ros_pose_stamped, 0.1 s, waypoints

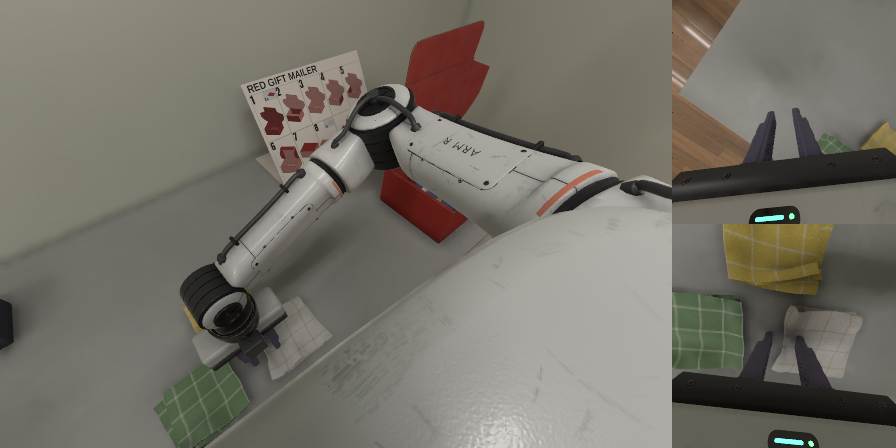R 338 -19 14, 1 -3 -100, 6 -100 3, 38. L 347 341 144, 9 0 -100, 80 -60 7, 28. Base. Head -36 50. Camera 132 -45 580, 52 -38 -77, -59 -81 0
right_pose: {position: {x: 0.3375, y: -0.0193, z: 0.0140}, orientation: {x: 0.999, y: 0.029, z: 0.003, w: 0.017}}
right_gripper: {position: 0.0379}
left_pose: {position: {x: 0.3472, y: 0.3408, z: 0.1437}, orientation: {x: 0.894, y: 0.445, z: 0.041, w: 0.018}}
left_gripper: {position: 0.0280}
base: {forward: 0.0000, left: 0.0000, turn_left: 0.000}
head: {pan: -0.628, tilt: 0.874}

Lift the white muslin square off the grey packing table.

right_pose: {position: {x: 0.3373, y: -0.0220, z: 0.0221}, orientation: {x: 0.999, y: 0.029, z: 0.002, w: 0.019}}
right_gripper: {position: 0.0378}
left_pose: {position: {x: 0.3481, y: 0.3406, z: 0.1432}, orientation: {x: 0.894, y: 0.445, z: 0.041, w: 0.018}}
base: {forward: -0.0001, left: 0.0000, turn_left: 0.000}
head: {pan: -0.624, tilt: 0.875}
